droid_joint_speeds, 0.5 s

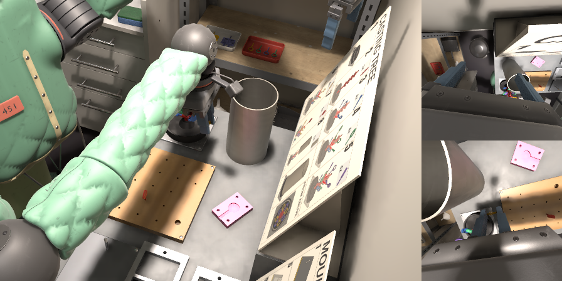R joints 106 12 -85 114 -83 90 -93, 558 186 118, 16 5 -99, 27 -96 0, 22. L joints 145 53 -124 94 120 -100 34, 721 416 321, 0 0 -100, 0 -100 0, 110. Torso joints 460. Camera 950 -413 899, -35 55 -76, 81 58 5

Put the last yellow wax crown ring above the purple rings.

[-0.04, -0.28, 0.12, -0.41, 0.69, 0.24, -0.03, 0.81, 0.00, 0.00, 0.00, 0.01, 0.00, 0.00, 0.01, 0.00, 0.001]
